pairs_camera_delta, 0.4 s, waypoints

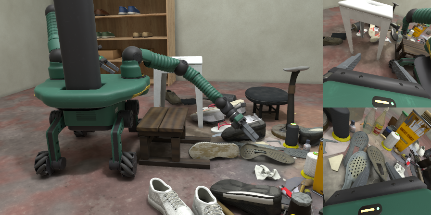R 495 163 1396, 60 72 -34, -16 -31 -94, 58. L -319 -252 1807, 83 55 11, -9 32 -94, 110. Base. Camera 687, -3 -95 -30

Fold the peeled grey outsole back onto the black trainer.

R: position x=+9 y=+10 z=-4 rotation rx=-0.9 ry=-0.1 rz=+0.2 | L: position x=+0 y=+0 z=+0 rotation rx=+0.0 ry=+0.0 rz=-0.1 | base forward=+0 left=+0 turn_left=+0.0
